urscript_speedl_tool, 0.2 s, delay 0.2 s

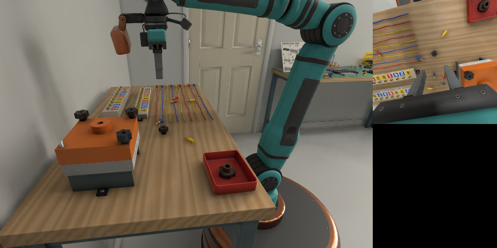R -84 135 618, 0 100 0, 15 0 -99, 45. Camera 349, 0 45 89, 100 1 0

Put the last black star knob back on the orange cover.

speedl(in_tool([-0.002, 0.002, 0.158, -0.01, 0.02, -1.66]), a=5)
rq_move(150)
